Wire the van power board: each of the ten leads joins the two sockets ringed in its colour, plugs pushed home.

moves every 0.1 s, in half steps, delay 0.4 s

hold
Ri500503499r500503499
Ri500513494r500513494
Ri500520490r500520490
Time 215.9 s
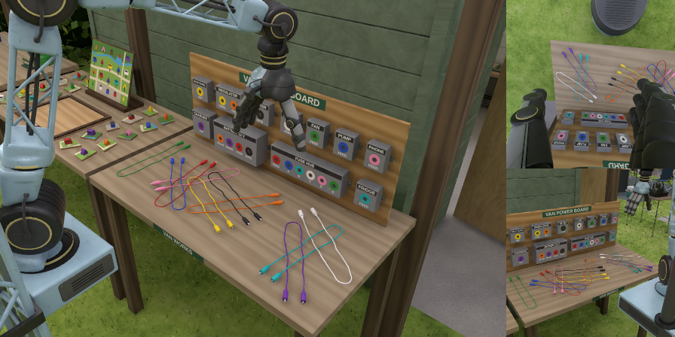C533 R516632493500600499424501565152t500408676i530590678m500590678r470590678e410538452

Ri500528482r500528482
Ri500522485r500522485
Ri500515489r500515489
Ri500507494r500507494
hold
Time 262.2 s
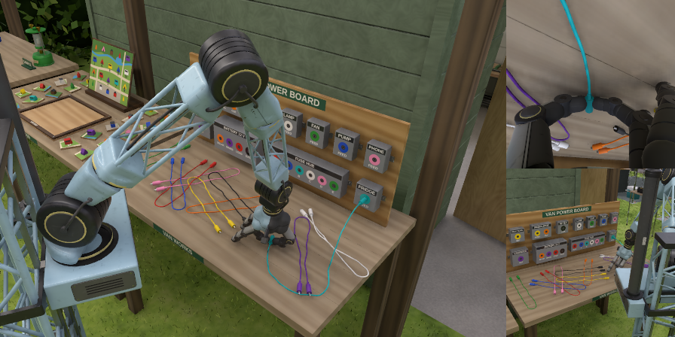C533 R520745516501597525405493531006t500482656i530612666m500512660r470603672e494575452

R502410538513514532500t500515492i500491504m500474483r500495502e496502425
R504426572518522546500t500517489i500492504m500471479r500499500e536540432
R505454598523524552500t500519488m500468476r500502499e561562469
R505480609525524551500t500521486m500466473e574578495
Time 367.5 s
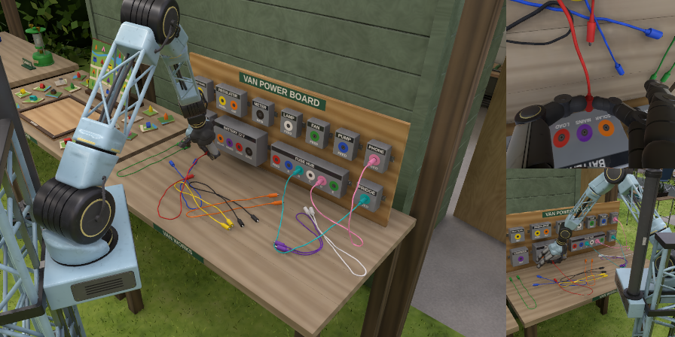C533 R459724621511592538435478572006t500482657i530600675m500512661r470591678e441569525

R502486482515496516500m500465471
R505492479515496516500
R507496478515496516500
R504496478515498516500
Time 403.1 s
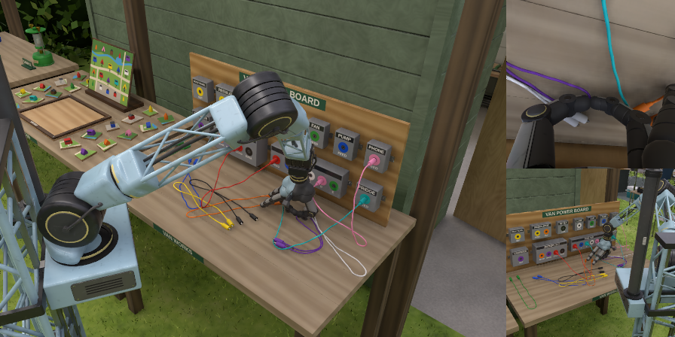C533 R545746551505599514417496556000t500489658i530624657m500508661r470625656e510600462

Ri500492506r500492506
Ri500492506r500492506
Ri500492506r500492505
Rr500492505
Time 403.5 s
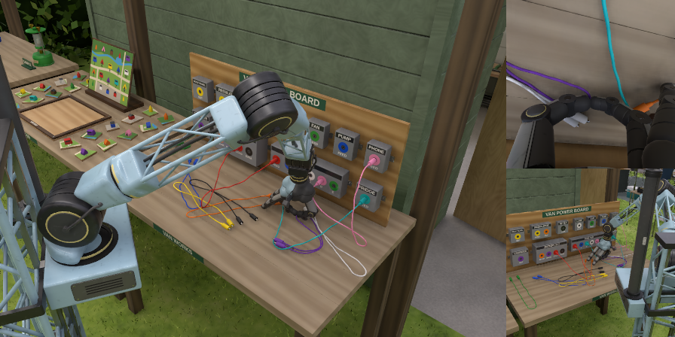C533 R545747552505599514417496556000t500488657i530619662m500507660r470619662e510600462

R500504497t500509495i500492506m500484490r500493504
R497488494t500516489m500475481r500494503
R495466491t500522484m500467471r500495503e487474485
R491428490i500494504m500466471r500494503e476454473
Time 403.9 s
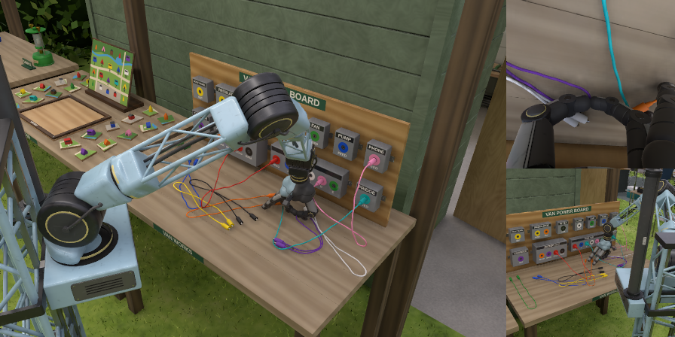C533 R545746552504599514417495556000t500488658i530616664m500507660r470609669e511600462

R488398490i500496502m500466470r500494503
R492370491t500520485i500496502m500468473
R493358495t500522483i500496502m500465470r500495502
R496358496i500494503e455438457
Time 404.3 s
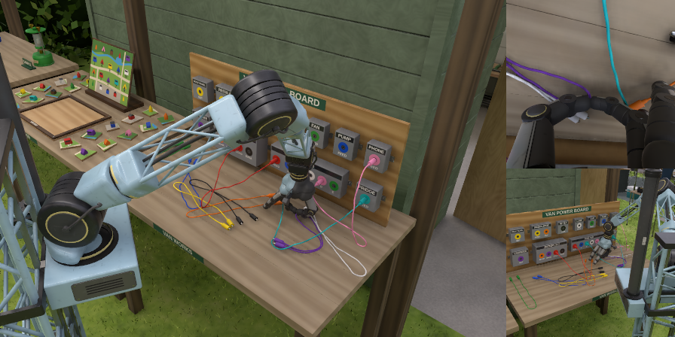C533 R544742550504599514417496556000t500489658i530610669m500507661r470602673e510598460

R496366496500500503500i500494503e459448458
R499380490501500504500t500523483i500494503
R496392484i500495502m500465469
R493406471i500496502
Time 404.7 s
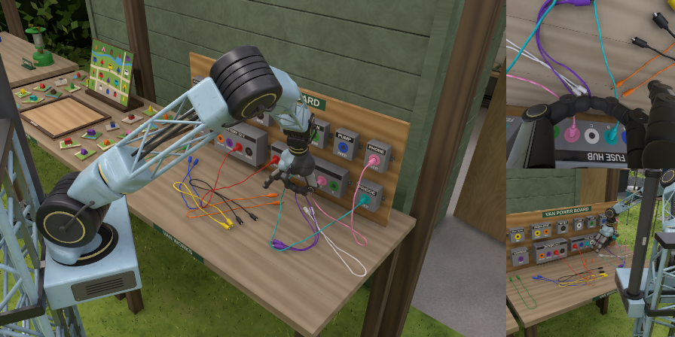C533 R542714549505599514417497556000t500489658i530605672m500507661r470596676e500583452

R491416460500500503500i500496502m500464469
R487428444
R484438428
R481452411503500503500t500523482i500499500
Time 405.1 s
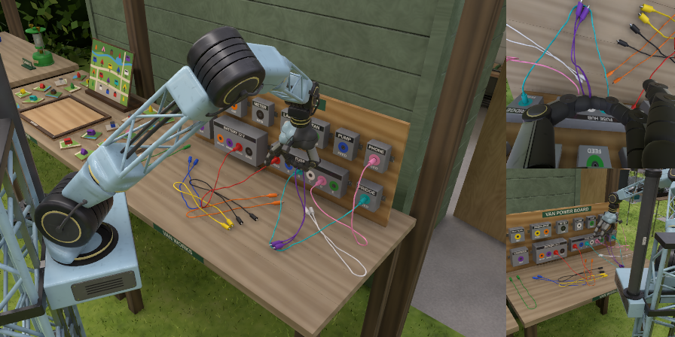C533 R542689546504599515417495556000t500489658i530597675m500507661r470595676e491572444

R479464400m500464468e426454446
R481470399e415448464
R479468406500500503500e419456468
R483464413e416456482
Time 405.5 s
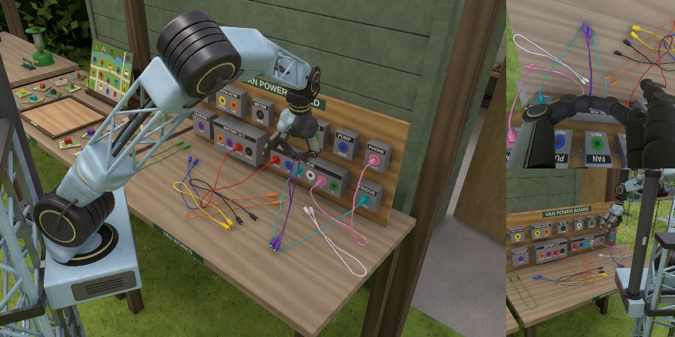C533 R539675533504599515417495556000t500489659i530595677m500507662r470595676e480563434

R488450427500500503500e415456505
R489430453e426464508
R494424476e445476505
R499428487500500503500e462484505
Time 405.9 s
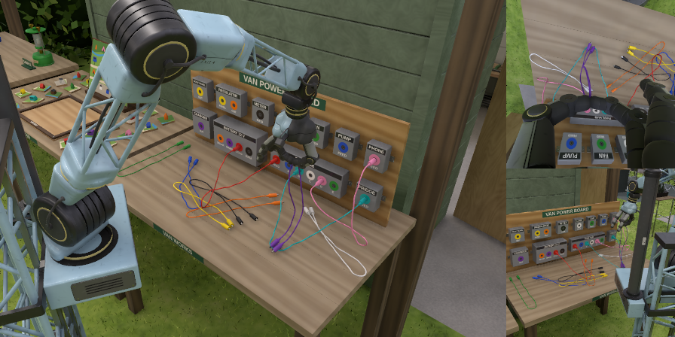C533 R534668513502599516417493555000t500489659i530594676m500507662r470595676e463553424

R502442496
R500458500
R500478500
R500492500
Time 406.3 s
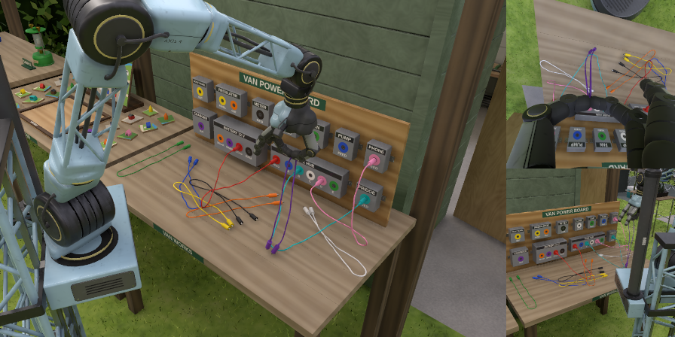C533 R532654503502599517417492556000t500489659i530594676m500507662r470594676e447545425

hold
hold
hold
hold
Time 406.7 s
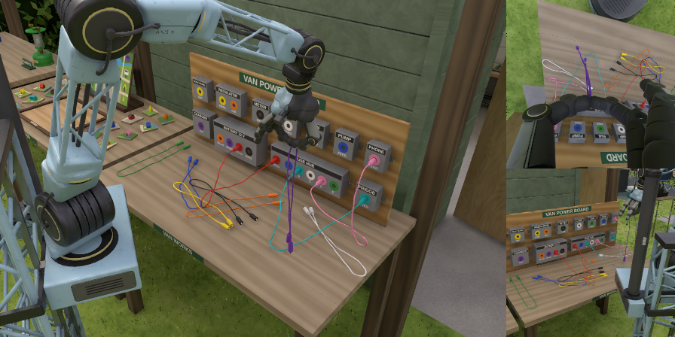C533 R532646503501599517417491556000t500489659i530594676m500507662r470594676e442543426

hold
hold
hold
hold
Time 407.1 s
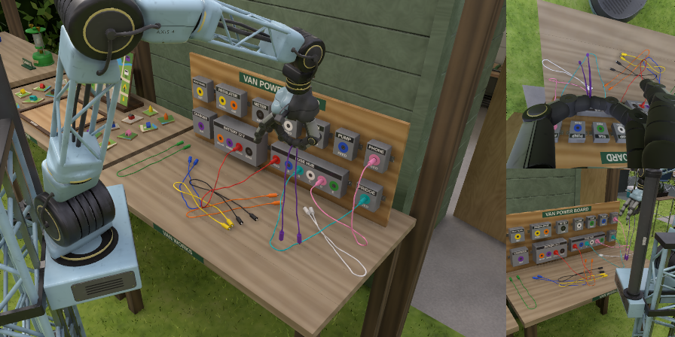C533 R532646503501599516417491556000t500489659i530594676m500507662r470594676e443543426

hold
hold
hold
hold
